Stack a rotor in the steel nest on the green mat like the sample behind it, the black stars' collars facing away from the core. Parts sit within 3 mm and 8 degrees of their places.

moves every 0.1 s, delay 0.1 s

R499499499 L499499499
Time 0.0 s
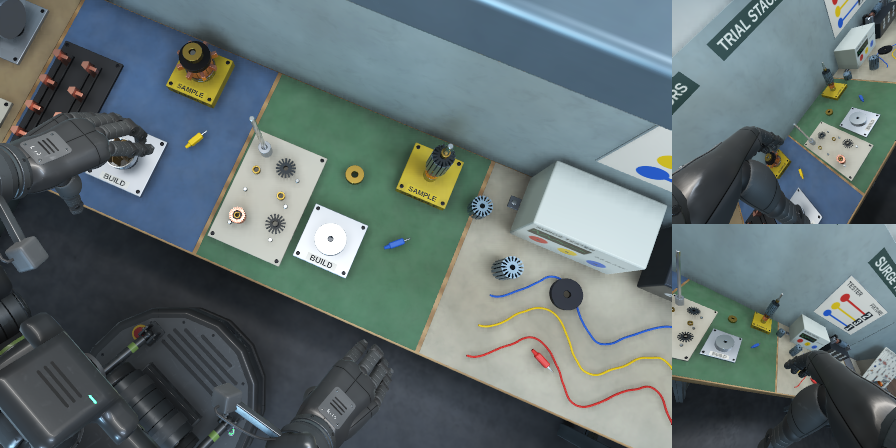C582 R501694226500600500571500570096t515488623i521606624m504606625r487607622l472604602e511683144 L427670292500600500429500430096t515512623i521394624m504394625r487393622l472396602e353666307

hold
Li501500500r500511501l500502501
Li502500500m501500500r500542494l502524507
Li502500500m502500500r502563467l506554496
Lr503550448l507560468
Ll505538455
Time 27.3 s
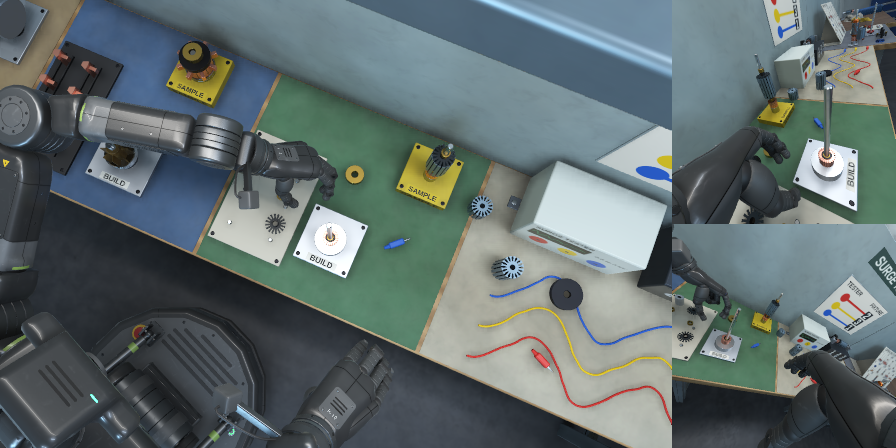C582 R501694226500600500571500570096t515488623i521606624m504606625r487607622l472604602e511683144 L489735299513593465406500466042t515482624i523424625m507425625r490460566l479461560e382701322

Lt500522500i495477500m499530468
Lt500525498i493478498m500525459
Lt500519497i494485497m501513468
Li497493498m501502482
Lt500503499m501500492
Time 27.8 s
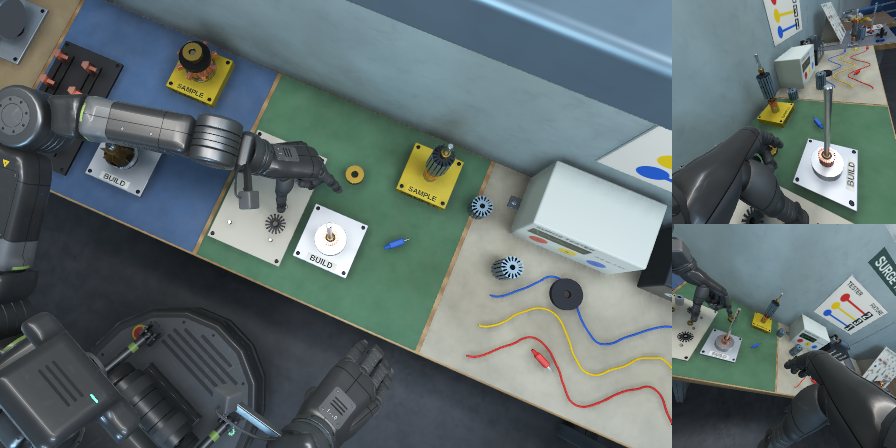C582 R501694226500600500571500570096t515488623i521606624m504606625r487607622l472604602e511683144 L489735299513593465406500466068t515509624i517397625m505456583r490460566l479461560e382701322

hold
Lt500493501i499503501
L497499501500501500500t500488501i499509501
L494499503500502500500t500486500i500511501
L488500507500503500500t500488495i500512498
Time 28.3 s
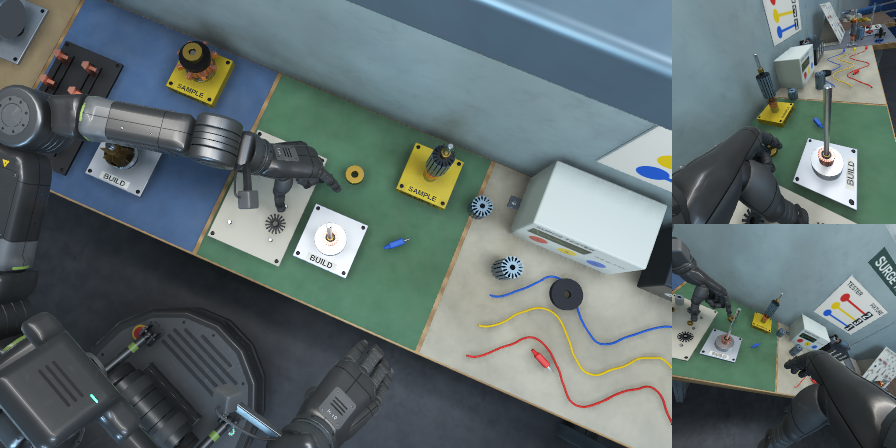C582 R501694226500600500571500570096t515488623i521606624m504606625r487607622l472604602e511683144 L488735299513593465406500467059t515503624i515402625m506456575r490460566l479461560e382701323

L483501509501505500500t500488489i500512491
L477502513501508500500t501488484i501513484
L471503516500510499500t501490487i501511485
L464505521500512500500t501489493i501510492e472513506
L460505524501514500500t501490497i501510497e471513505
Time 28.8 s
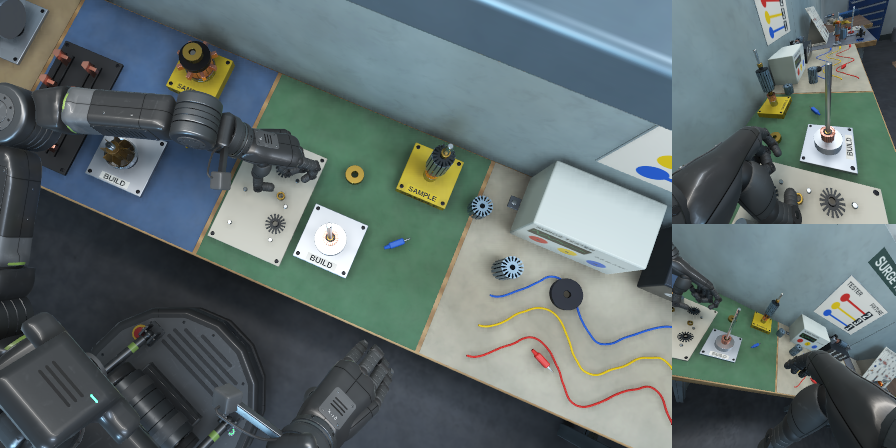C582 R501694226500600500571500570096t515488623i521606624m504606625r487607622l472604602e511683144 L480736305509593464403501477031t516485609i516422610m506456575r490460566l479461560e374705325

L457504526501515500500t499499499i500502499m500500499e470512503
L455505526501516500500t500498499i501502499m500500497r500499498l500499498
L454505527501516501500t500501500i500503500m499500500r500499500l500499500
L454507526501516501500t500498500m500500501r500500501
L457506525501515500500t500498500i500501500l500501501
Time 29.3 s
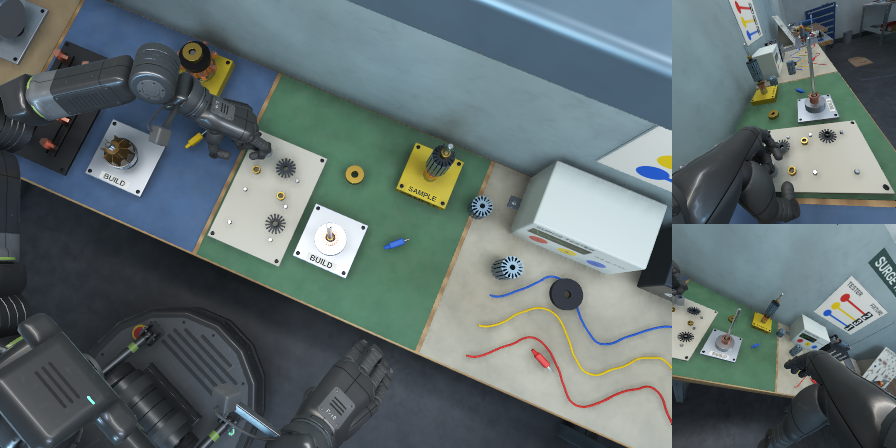C582 R501694226500600500571500570096t515488623i521606624m504606625r487607622l472604602e511683144 L455739319499594465400501506019t517477606i517431607m506457574r490459565l479460559e358712327

L458505524501515500500t500497500i500502500m500500499r500500499l500501500
L463504521501514501500t500499500i500501500m499500500r500500499e489503499
L468503518500512501500m499500500e492500499
L475503514500509501500t501497499i501503499m500500499r500500499l500499499
L480501511501507500500t501500500i500501500m501500500r500500501l501500500
